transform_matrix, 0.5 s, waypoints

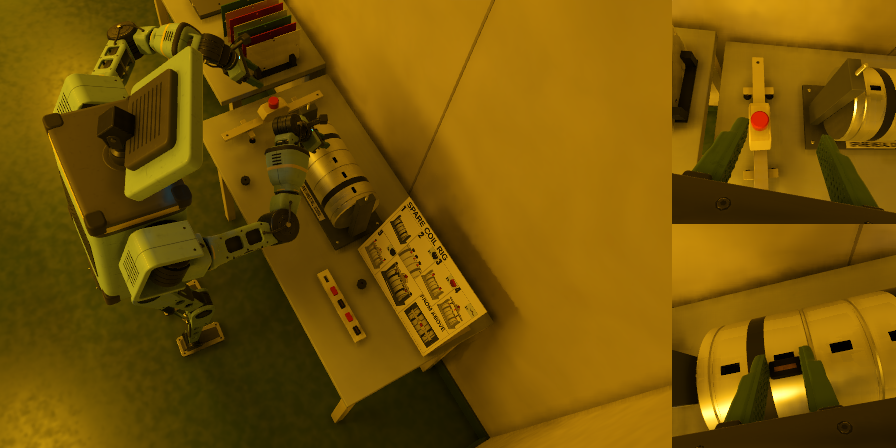R 612 23 244, 63 0 -77, 1 -100 1, 29. L 502 289 329, 63 -11 -77, -18 -98 0, 65. Base. Camera 3 -855 1826, 28 34 -90, 87 -48 9
right matrix: 0.773 0.006 0.635 0.612 0.010 -1.000 -0.003 0.023 0.635 0.008 -0.773 0.244; gripper: 0.029
left matrix: 0.755 -0.184 0.630 0.502 -0.144 -0.983 -0.115 0.289 0.640 -0.004 -0.768 0.329; gripper: 0.065
base: 0.000 0.000 0.000

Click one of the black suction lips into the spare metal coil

right matrix: 0.772 0.006 0.636 0.628 0.009 -1.000 -0.001 0.024 0.636 0.007 -0.772 0.222; gripper: 0.000
